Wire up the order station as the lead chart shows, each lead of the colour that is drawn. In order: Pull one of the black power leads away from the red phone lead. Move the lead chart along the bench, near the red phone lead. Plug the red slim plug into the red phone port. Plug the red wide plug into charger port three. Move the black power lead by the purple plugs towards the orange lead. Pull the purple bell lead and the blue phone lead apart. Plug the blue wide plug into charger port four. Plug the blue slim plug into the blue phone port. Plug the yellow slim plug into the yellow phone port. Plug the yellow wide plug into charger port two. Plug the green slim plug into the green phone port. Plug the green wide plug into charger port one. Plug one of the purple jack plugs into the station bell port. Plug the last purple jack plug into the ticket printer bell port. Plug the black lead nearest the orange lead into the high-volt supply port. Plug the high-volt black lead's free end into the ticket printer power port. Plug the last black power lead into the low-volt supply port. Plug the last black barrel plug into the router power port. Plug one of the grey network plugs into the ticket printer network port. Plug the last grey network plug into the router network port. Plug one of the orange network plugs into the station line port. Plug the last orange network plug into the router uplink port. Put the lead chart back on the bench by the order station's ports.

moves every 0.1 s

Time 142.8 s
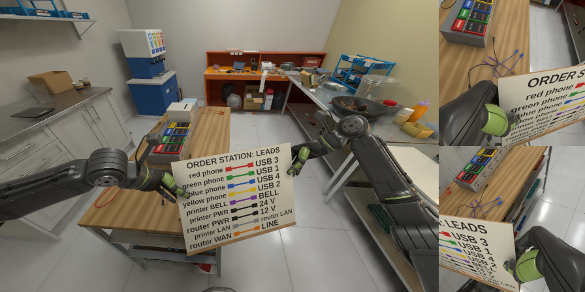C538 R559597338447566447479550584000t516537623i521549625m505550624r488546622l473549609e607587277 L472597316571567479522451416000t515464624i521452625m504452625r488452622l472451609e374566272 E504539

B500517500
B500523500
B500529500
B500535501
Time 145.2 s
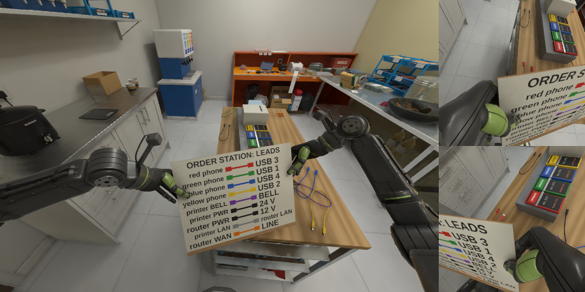C538 R559597338447567447479550584000t516537623i521549625m505550624r488546622l473549609e608587277 L473597316572567479521451416000t515464624i521452625m504452625r488452622l472451609e375566272 E504539

B500538500
B500534501
B500528500
B500522500
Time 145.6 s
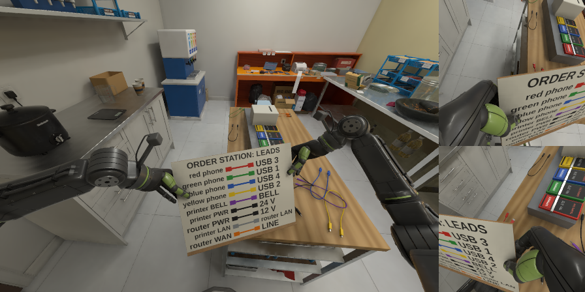C538 R559597338447567447479550584000t516537623i521549625m505550624r488546622l473549609e609587277 L473597316572567479521451416000t515464624i521452625m503452624r488452622l472451609e375566272 E504539

B500516500
B500510500
hold
B500502497
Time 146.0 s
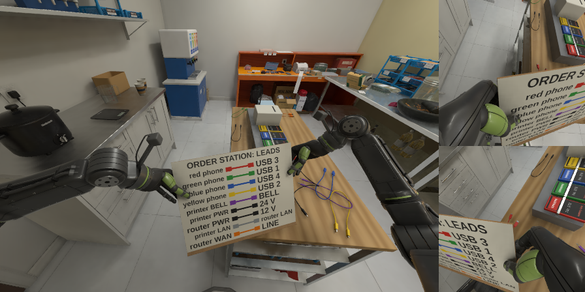C538 R559597338447567447479550584000t516537623i521549625m505550624r488546622l473549609e609587277 L473597316572567479521451416000t515464624i521452625m503452624r488452622l472451609e375566272 E504539

B500505491
B501509484
B501512477
B501516470
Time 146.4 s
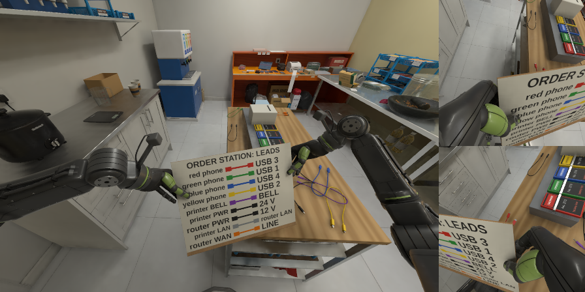C538 R559597338447566447479550584000t516537623i521549625m505550624r488546622l473549609e607587278 L472597316571567479522451416000t515464624i521452625m503452624r488452622l472451609e374566272 E504539

B501519464
B502522458
B502525452
B502528446
